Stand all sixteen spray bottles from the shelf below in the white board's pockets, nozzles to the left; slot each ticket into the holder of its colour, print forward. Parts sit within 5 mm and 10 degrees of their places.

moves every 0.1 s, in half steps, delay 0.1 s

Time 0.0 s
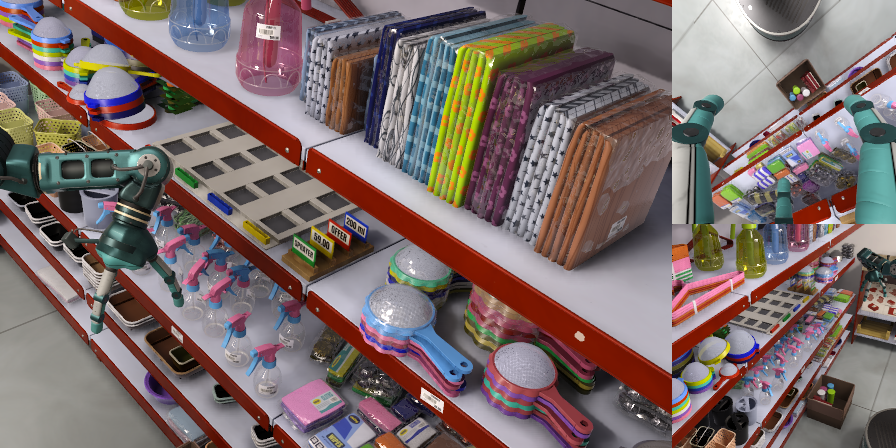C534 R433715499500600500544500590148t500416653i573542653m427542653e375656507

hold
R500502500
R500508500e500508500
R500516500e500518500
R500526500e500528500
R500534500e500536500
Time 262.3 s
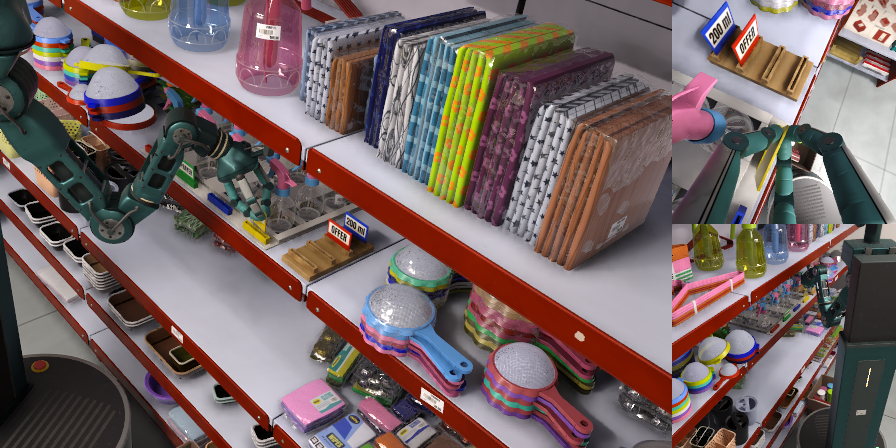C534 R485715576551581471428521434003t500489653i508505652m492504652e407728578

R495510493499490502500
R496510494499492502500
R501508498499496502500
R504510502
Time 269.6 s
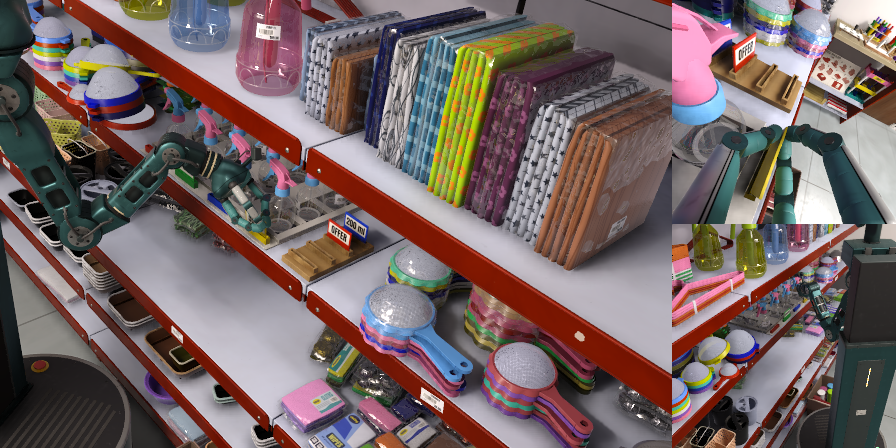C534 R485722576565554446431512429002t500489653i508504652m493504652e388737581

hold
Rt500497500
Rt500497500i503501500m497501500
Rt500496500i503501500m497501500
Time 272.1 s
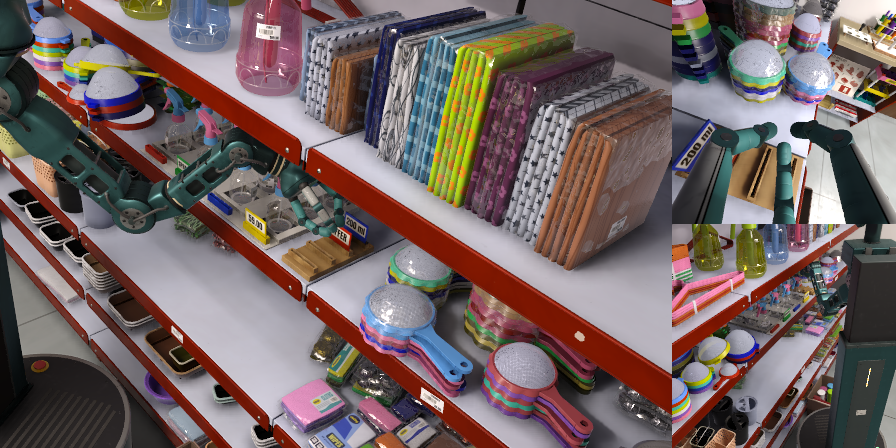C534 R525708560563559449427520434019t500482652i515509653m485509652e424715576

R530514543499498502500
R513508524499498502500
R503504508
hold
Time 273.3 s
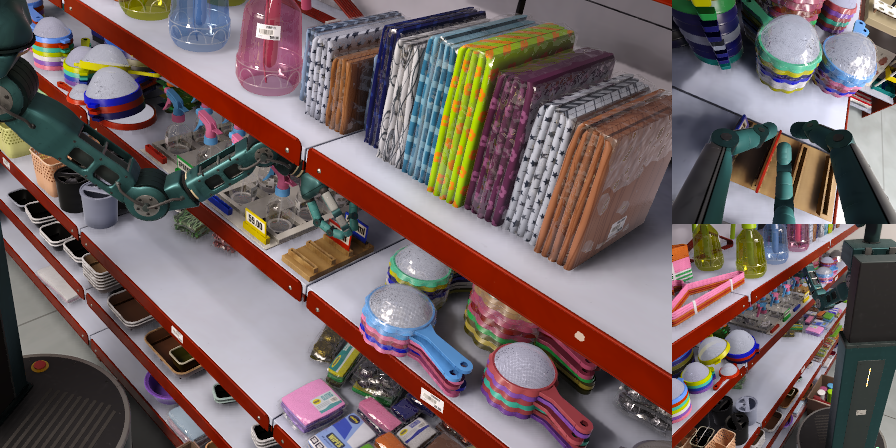C534 R530717569557571458428519434019t500482652i515509653m485509652e427711577

R498512504506498505500
R499506502
hold
hold
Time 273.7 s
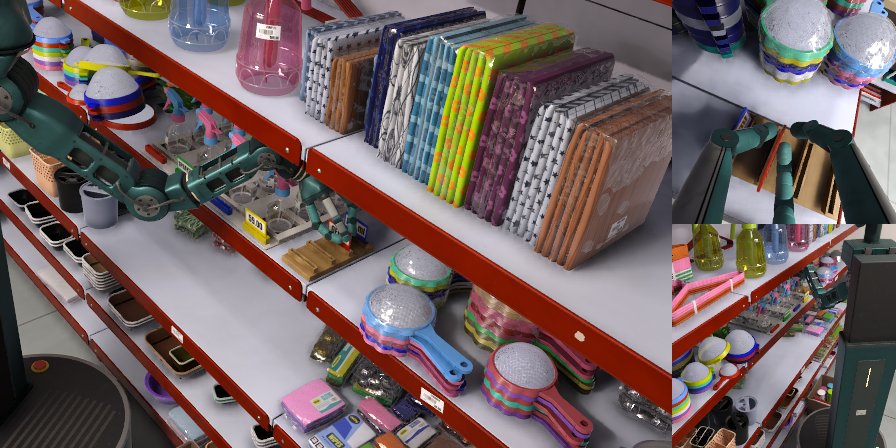C534 R530719569555574461428519433019t500482652i515509653m485509652e427711577

hold
Rt500503501i497499500m503499500
hold
Rt500503501
Rt500504500i497498500m503498500
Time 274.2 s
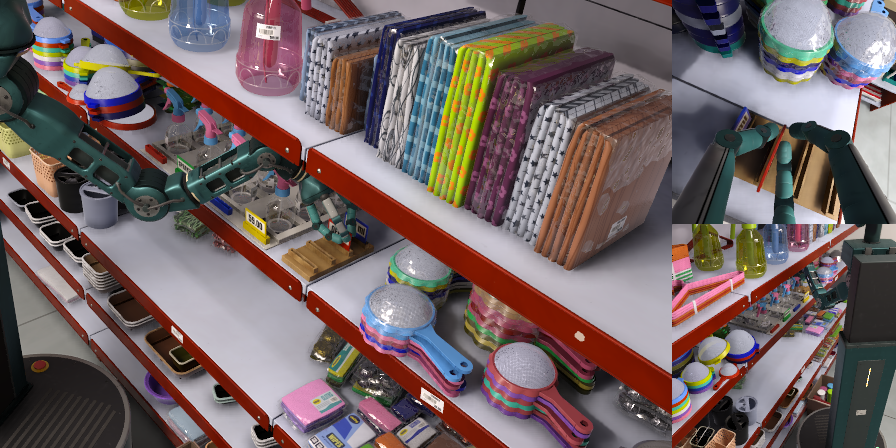C534 R530719569555574461428519433014t500485653i513508653m487507652e427711577

Rt500505499i497498499m503498499
Ri496498499m504498499
Ri496498499m504498499
Rt500503500i496498499
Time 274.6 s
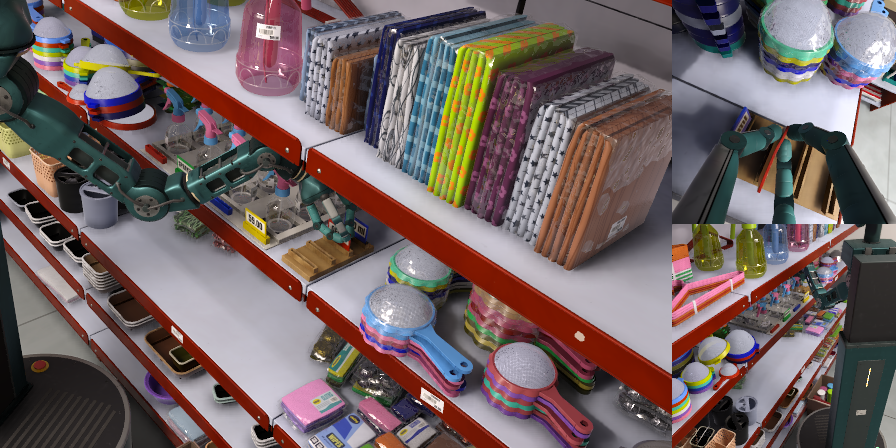C534 R530719569555574461428519433007t500488653i510506652m490506652e427711577

Rt500505499i496498499m504498499
Ri495497498m504497498
Rt500506497i495497497m505497497
Rt500507497i494497497m506497497
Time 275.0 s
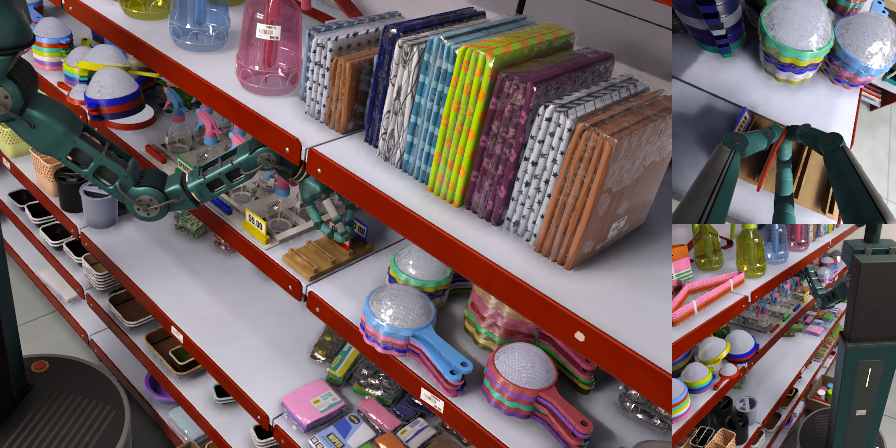C534 R530719569555574461428519433003t500489654i508504652m492505652e427711577

R500498500t500507496m506497497
R498484499502500501500
R497470496500502500500
R487462481499506493500
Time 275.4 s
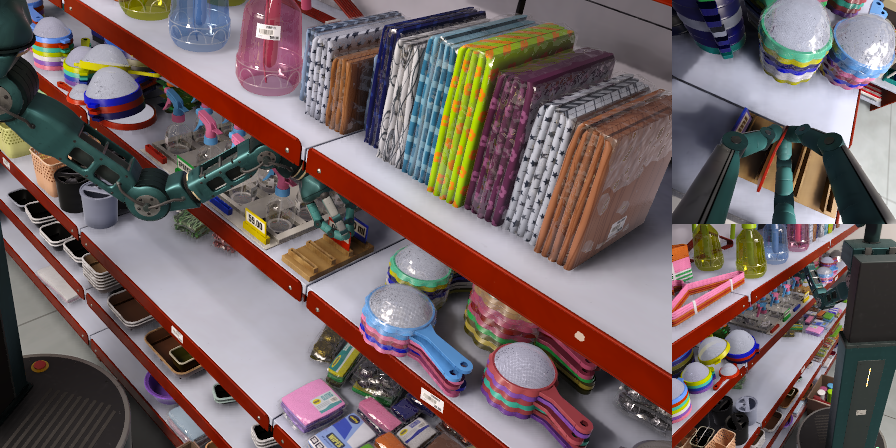C534 R530716569555574461428519434002t500489653i507504652m493504651e428710577

R475464464496510485500
R450474447493514481500
R427486445493514481500
R405498458495508491500
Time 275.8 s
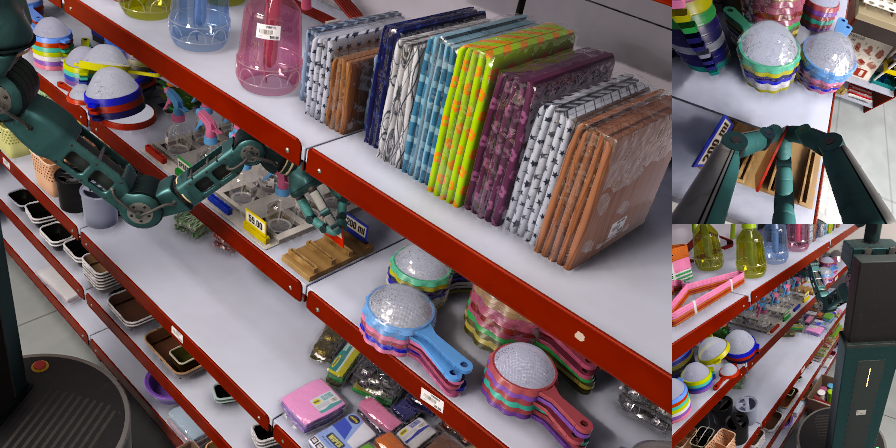C534 R520710560560566454425526439002t500489653i507504652m493504651e420718574

R393502477499504502500
R387504495502502510500
R387506510503500512500
R391508532505502513500
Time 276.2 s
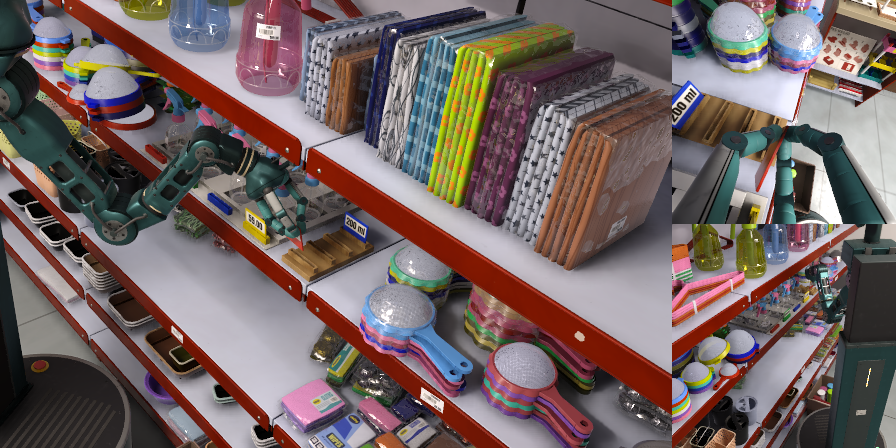C534 R497711557557568454424524440002t500489653i507504652m493504651e409727573

R399508553506504512500
R409508574506504510500
R419508585507504508500
R424508592505504507500
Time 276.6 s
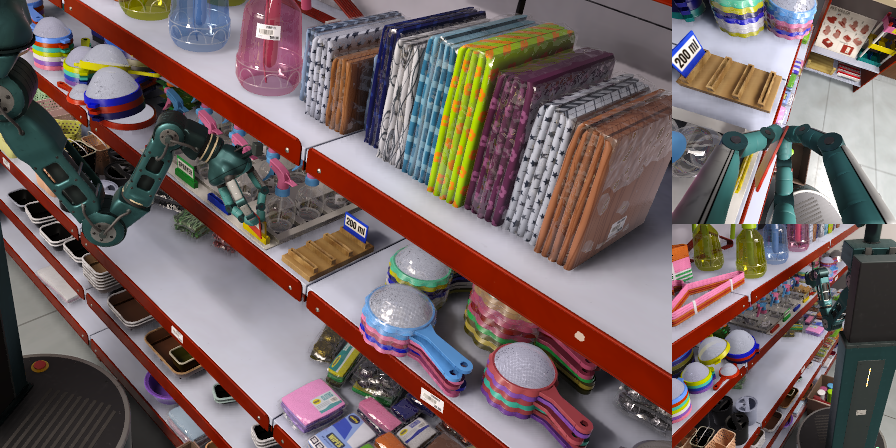C534 R478713571552573456421522443002t500489653i507504652m493504651e401732580

R426508593505504507500
R424506592504502506500
R425506591504502506500
R424506590
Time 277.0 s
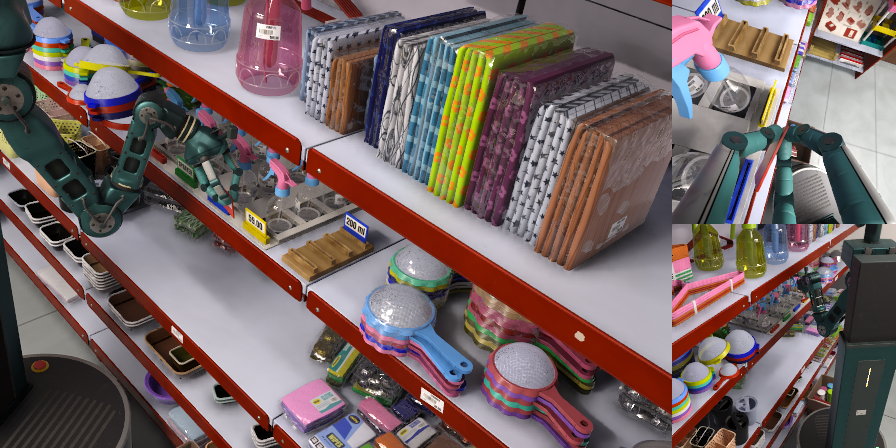C534 R462714590549576457419521445002t500489653i507504652m493504651e394733591

R423506587503502504500
R421504586503500504500
R420502583503498504500
R420498583503494504500
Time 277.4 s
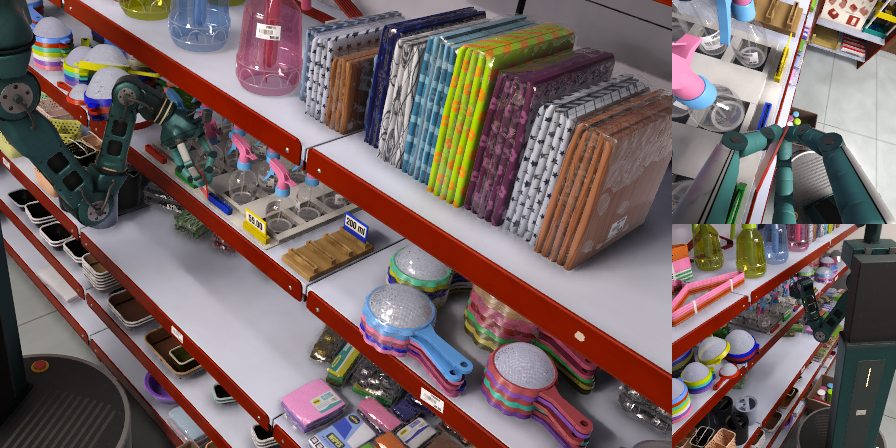C534 R446715608548578459419520445002t500489653i507504652m493504651e386734601

R422492584505492504500
R424486588505490504500
R430484590505490504500
R433484594505488504500
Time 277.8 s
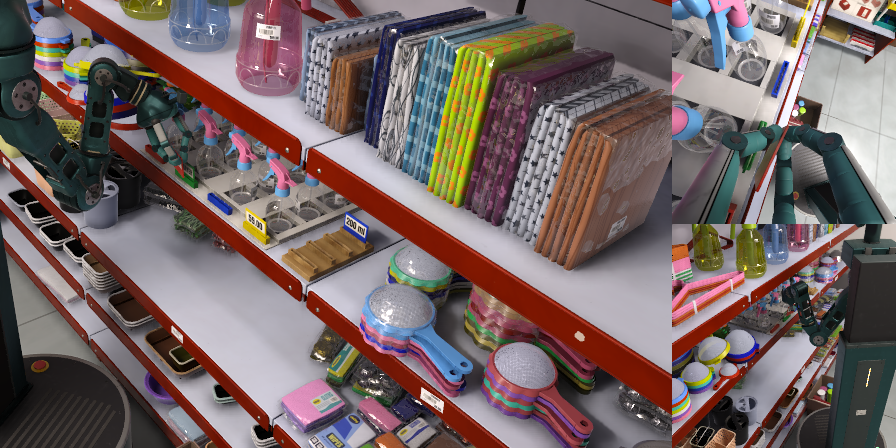C534 R430713626548580464422520440002t500489653i507504652m493504651e378731612

R439488595504488502500
R449498588502490501500
R460510578502492501500
R470518561504494502500
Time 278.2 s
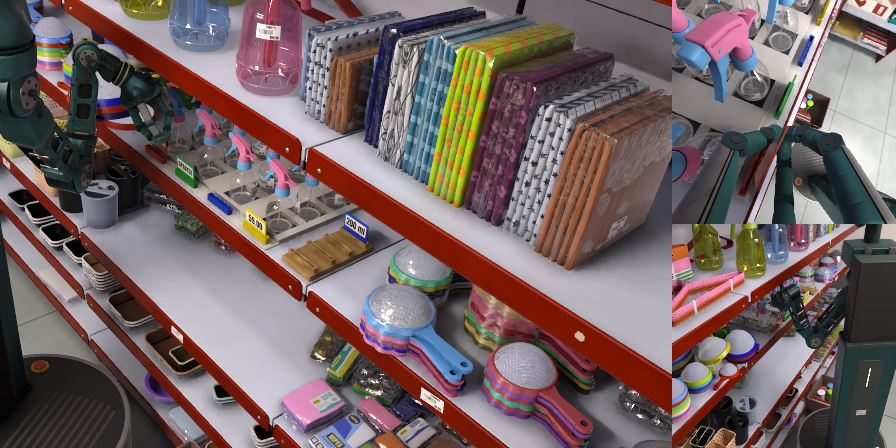C534 R419712645550581469427520435002t500489653i507504652m493504651e371727621

R480522541502494501500
R490514520
hold
R500500500502500501500
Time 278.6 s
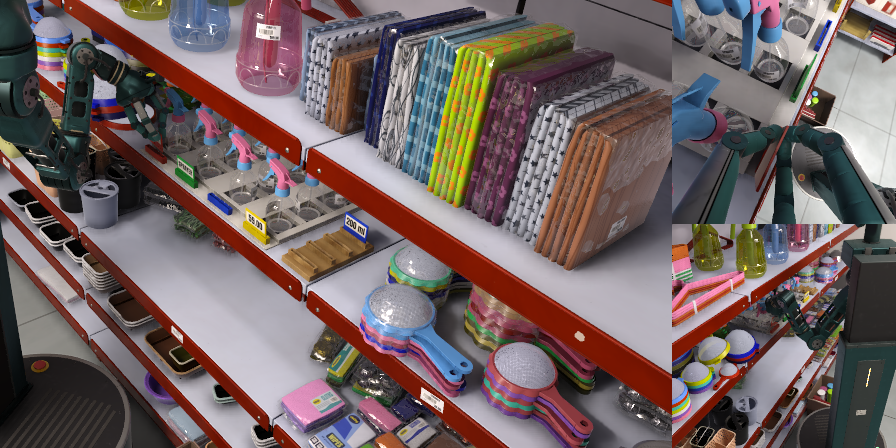C534 R416715650551581471428521433002t500489653i507504652m493504651e368728621

hold
R501502498
R499506497500496500500
R500512496501492498500
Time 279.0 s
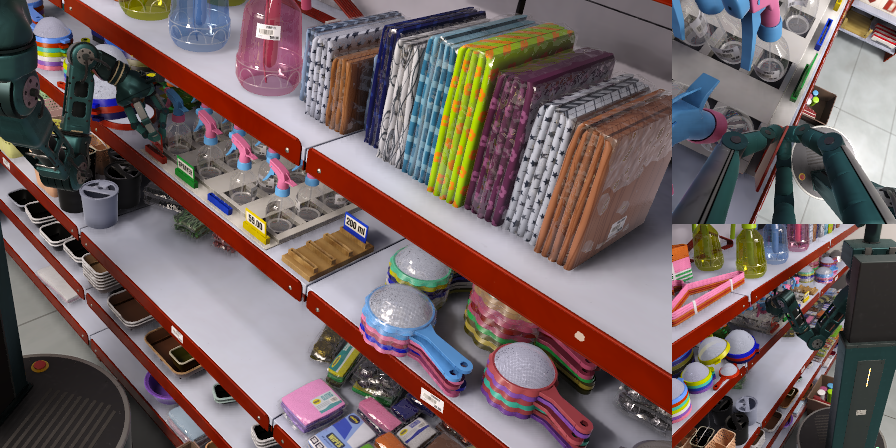C534 R416716650551581471429521433002t500489653i507504652m493504651e369728620

R500512496
R501510498498498499500
R502510501497500501500
R504512502
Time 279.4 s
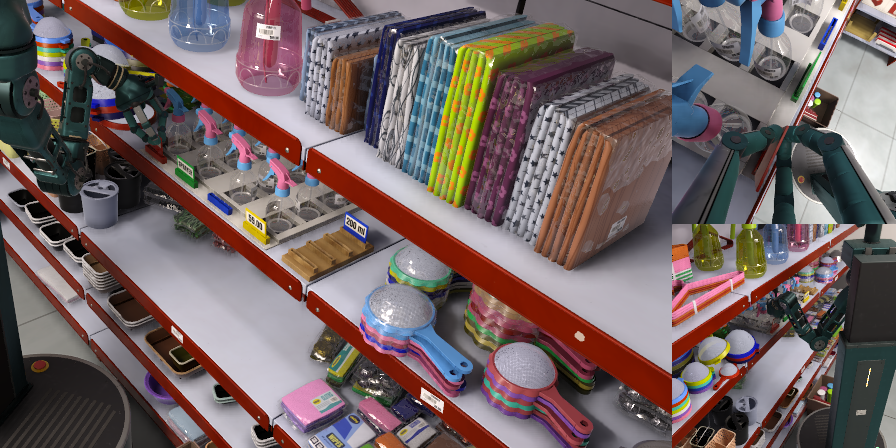C534 R416718650552581472431521431002t500489653i507504652m493504651e368730617

R505510498499500502500
R504506495
R504504497495500497500
R499504502490502493500
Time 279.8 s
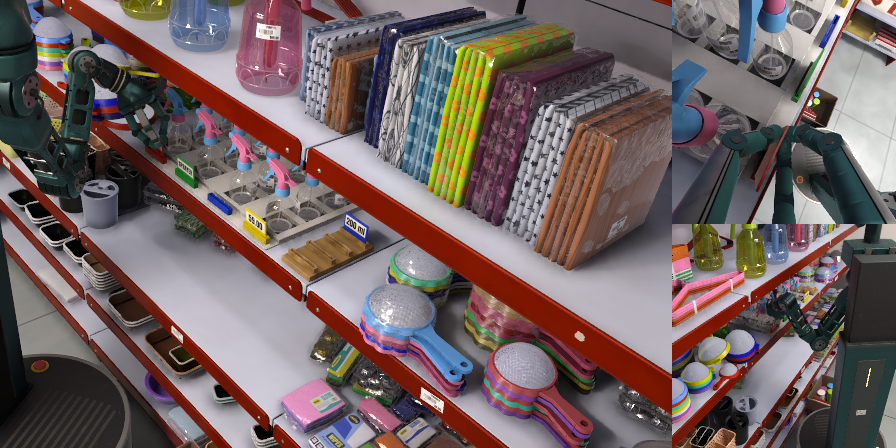C534 R417719649552580471431520431002t500489653i507504652m493504651e368730616

R497508507488502492500
R496510509488502492500
R497510507492500494500
R498508504495500496500
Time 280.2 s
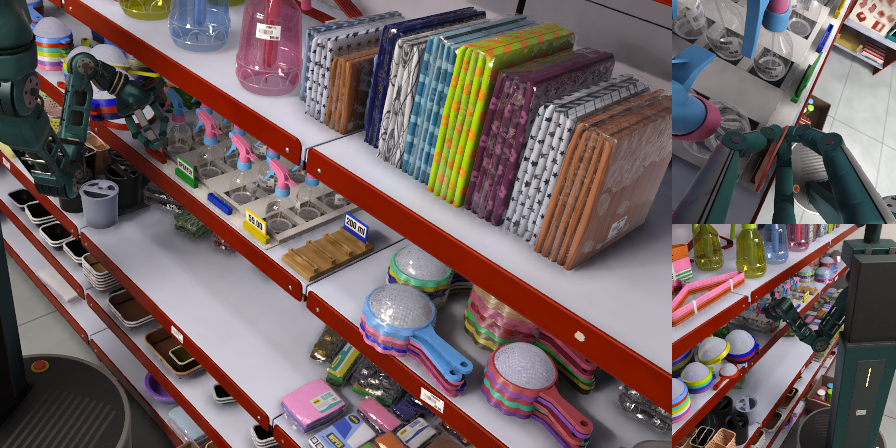C534 R417721651556575464431518430002t500489653i507504652m493504651e366731616

R499506502
hold
hold
hold
Rt500497499i503501500m497501500
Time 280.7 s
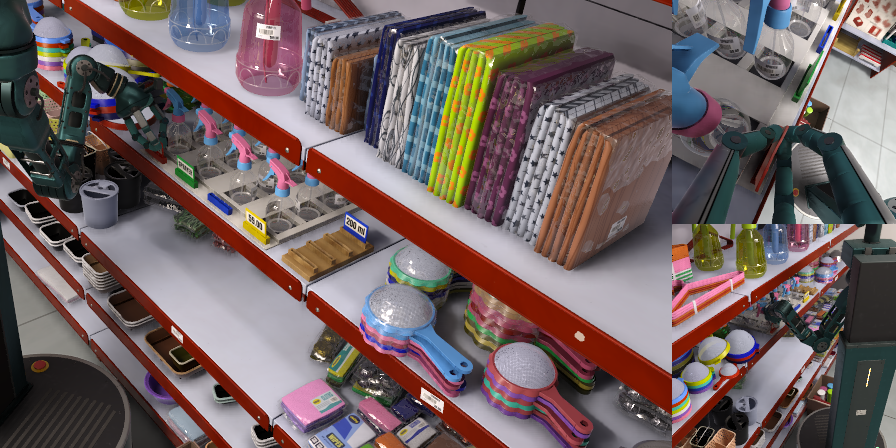C534 R416722651556574464431518430002t500489653i507504652m493504651e366731615

hold
Rt500497500
Rt500496500i503501500m497501500
Rt500496500i503501500m497501500
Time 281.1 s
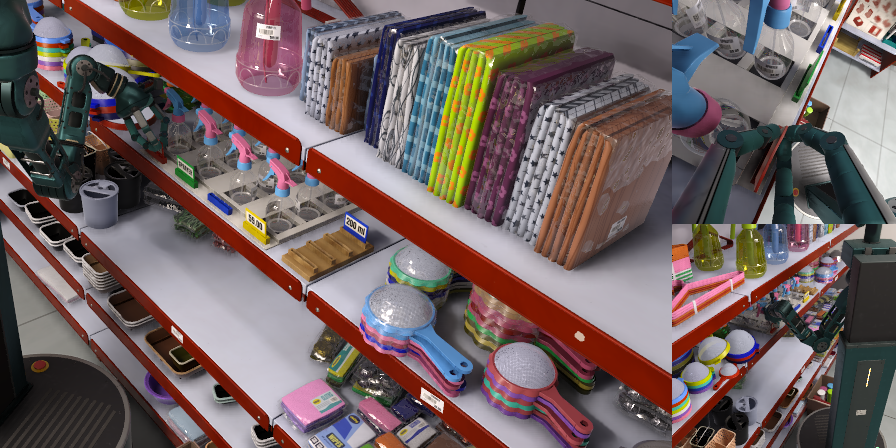C534 R416722651556574464431518430008t500485652i510506651m491505651e366731615

Rt500496500
Rt500499500i503502500m497502500
Ri504502501m496502501
hold
